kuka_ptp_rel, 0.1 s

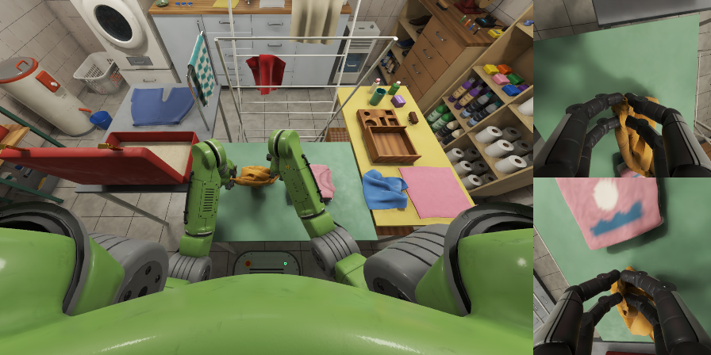R joints -24 -27 71 70 128 128 -6, 466 -52 956, 23 -1 -97, -93 30 -22, 0, tips 19 -9 145, 18 5 144, -18 9 144, -18 -7 145. L joints -8 -38 66 90 130 133 -54, 428 154 956, 23 -1 -97, 95 -22 22, 0, tips 18 9 144, 18 -6 143, -18 -7 143, -18 10 144. Torso joints 768. Base. Head 0 62. Camera 96 0 1596, 47 0 -88, 0 -100 0

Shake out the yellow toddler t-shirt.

R: PTP_REL {A1 -0.86, A2 -1.26, A3 1.73, A4 1.76, A5 -1.45, A6 0.24, A7 -1.16}
L: PTP_REL {A1 1.05, A2 -0.64, A3 0.94, A4 2.25, A5 0.38, A6 0.22, A7 -0.05}
